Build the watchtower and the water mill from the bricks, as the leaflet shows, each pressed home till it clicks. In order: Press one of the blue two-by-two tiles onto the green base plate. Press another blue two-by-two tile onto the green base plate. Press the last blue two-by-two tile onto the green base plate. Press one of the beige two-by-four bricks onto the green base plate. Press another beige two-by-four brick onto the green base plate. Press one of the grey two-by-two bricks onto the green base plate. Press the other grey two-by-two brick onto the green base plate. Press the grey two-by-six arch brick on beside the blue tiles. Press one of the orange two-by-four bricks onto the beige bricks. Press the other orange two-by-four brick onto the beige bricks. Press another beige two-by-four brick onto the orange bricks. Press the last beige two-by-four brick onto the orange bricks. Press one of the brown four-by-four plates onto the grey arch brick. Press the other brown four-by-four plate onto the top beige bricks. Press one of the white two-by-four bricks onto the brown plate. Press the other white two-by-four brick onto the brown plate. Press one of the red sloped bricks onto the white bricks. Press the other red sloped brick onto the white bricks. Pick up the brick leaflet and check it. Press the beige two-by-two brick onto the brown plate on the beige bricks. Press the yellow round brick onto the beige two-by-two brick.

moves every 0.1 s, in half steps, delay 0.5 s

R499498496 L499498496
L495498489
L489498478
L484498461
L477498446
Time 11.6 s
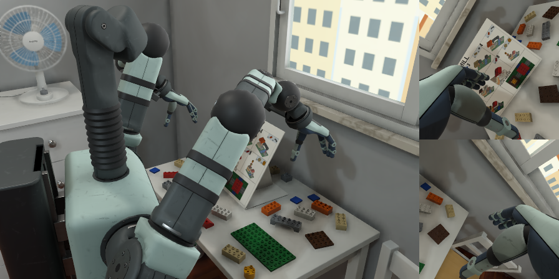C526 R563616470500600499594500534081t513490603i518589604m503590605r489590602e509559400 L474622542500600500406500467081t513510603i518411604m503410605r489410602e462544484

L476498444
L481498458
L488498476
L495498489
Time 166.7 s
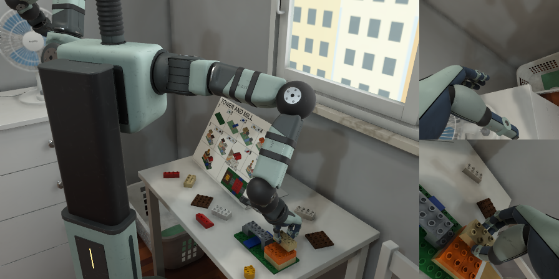C526 R550678462500600500584500554026t514519604i520558605m505558605r492536547e548574460 L359581610500600499458499409081t513510603i518411604m503410605r489410602e394501568

hold
hold
hold
R499508498t502524492i498487496m499488495
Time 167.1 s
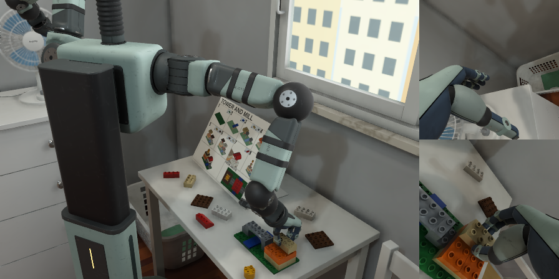C526 R550681462501600500584499554026t514519604i520558605m505558605r492536547e545574455 L359581609500600499458500409081t513510603i518411604m503410605r489410602e394501568

R499516498t504536484i497481493m499483492
R499520498t504539482i497479493m499481492
R499524498t505539481
R499520498t505539481
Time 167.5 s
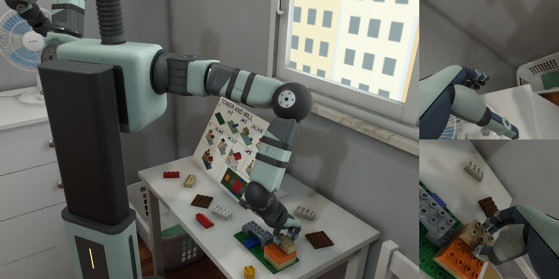C526 R550680462501600500584499554026t514519604i520558605m505558605r492536547e545574455 L359581610500600499458499409081t513510603i518411604m503410605r489410602e394501568

Rt505539482
Rt505537483i498480493m500482493
Rt504535484i498481493m500483493
R501518497t503527491i498486496m500487496
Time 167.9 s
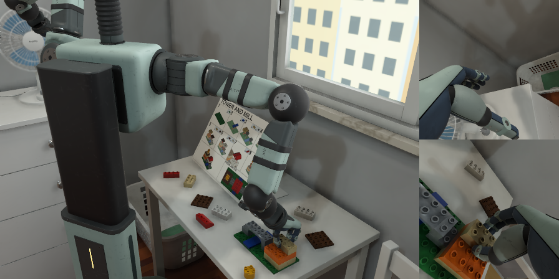C526 R550682462502600500585498553025t513520604i520557605m505557604r492536547e542574452 L358581610500600499458500409081t513510603i518411604m503410605r489410602e394501568

R501508497t501510498i499495499m499495499
R501498497t499500500i499500500m499500500
R501496497t500499500i500501500m499500500
R499496498i500501500m500501500
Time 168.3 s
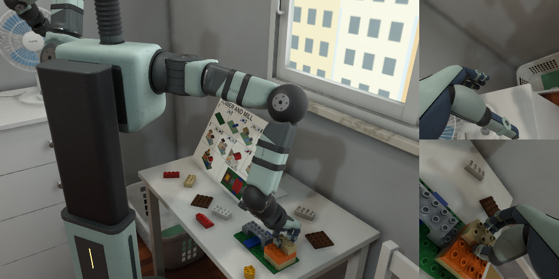C526 R550682462502600500585499553025t513520604i521557605m505558604r492536547e542574452 L358581610500600499458500409081t513510603i518411604m503410605r489410602e394501568

R497494499t500501500i500501500m500501500
R497492499t500499500i500503500m500503500
R498488501t500494500i500507500m500507500r500499502
R498482501i500508500m501508500r500499504
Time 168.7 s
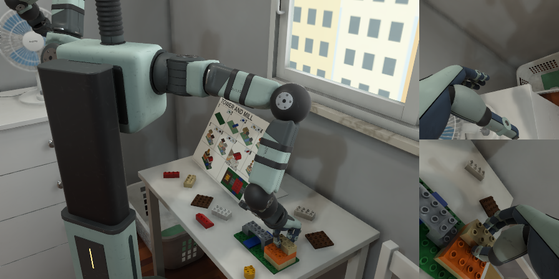C526 R550682462501600499584500554029t513517604i520559605m504559605r492536547e544574454 L359581610500600499458499409081t513510603i518411604m503410605r489410602e394501568

R498470501t500496500i500504500m501505500r500500505
R498466501t500499500m501501500r500499505
R498478501r500499504
R500490500t500501500r500499503
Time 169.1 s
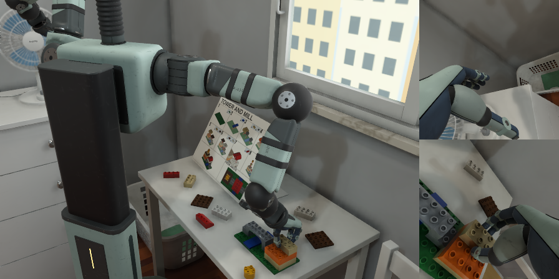C526 R550680462501600500584499554034t513516604i520562605m504562605r492536547e545574456 L359581609500600500458500409081t513510603i518411604m503410605r489410602e394501568

hold
Rr500500501
R496498495r500500501
R490490482
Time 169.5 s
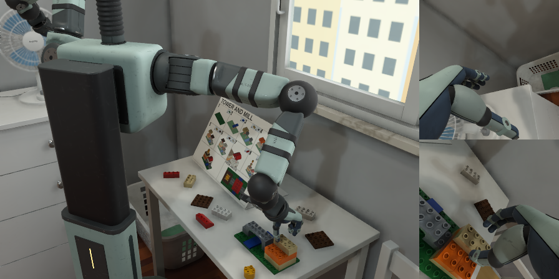C526 R550675462501600500584500554042t513512604i520566605m505567605r492534553e550576466 L359581610500600499458499409081t513510603i518411604m503410605r489410602e394501568

R483482465
R476474451
R473468441e471470442
R473468441e461458437 Le499498503
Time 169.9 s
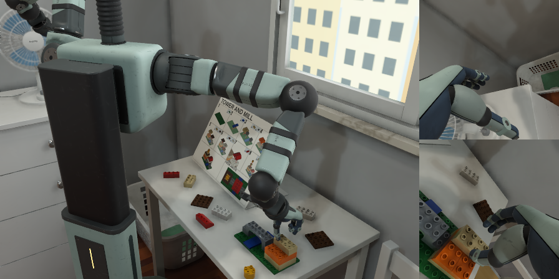C526 R550674462501600500584499554041t513513604i520566605m505566605r492534555e550576466 L359581609500600499458499409081t513510603i518411604m503410605r489410602e394501568

R476470449e459458444
R481476460e469466460
R489488478e483486480
Re494498494
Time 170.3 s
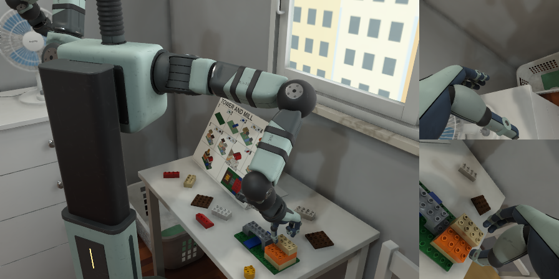C526 R545669452501600500584500554041t513513604i520566605m505566605r492534555e546572457 L359581610500600499458499409081t513510603i518411604m503410605r489410602e394500568

hold
hold
hold
R498498501
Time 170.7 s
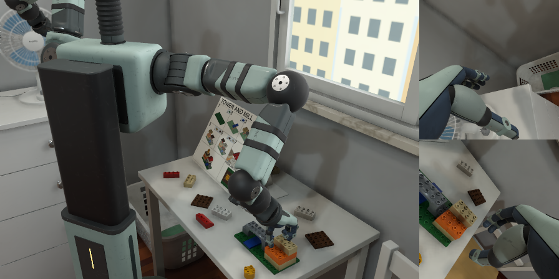C526 R541664444501600500584500554041t513513604i520566605m505566605r492534555e539565448 L359581609500600500458500409081t513510603i518411604m503410605r489410602e394501568

B499503495
B497509481
B495518463
B493526448
B491531440
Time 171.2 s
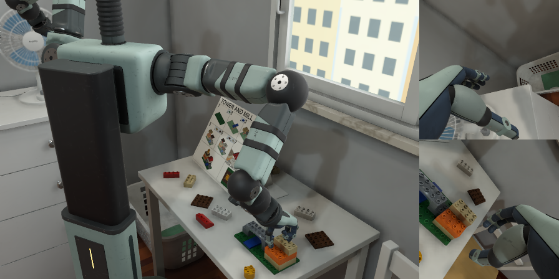C526 R542664444501600500584500554041t513513604i520566605m505566605r492534555e540565448 L359581609500600500458500409081t513510603i518411604m503410605r489410602e394501568

B491533437
B492531441
B493525449
B495517464
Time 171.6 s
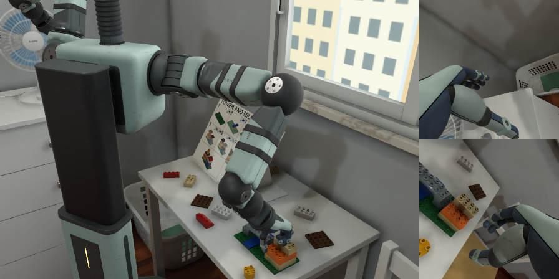C526 R532665436500600500588500547041t513513604i520566605m505566605r492534555e527565439 L363581615500600500452499412081t513510603i518411604m503410605r489410602e393501572

B498509482
hold
hold
hold
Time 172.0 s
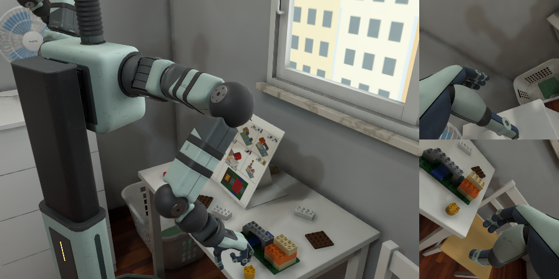C526 R503664421501600499595499530041t513513604i520566605m505566605r492534555e501565425 L369581628500600499437500423081t513510603i518411604m503410605r489410602e393501580

hold
hold
hold
hold
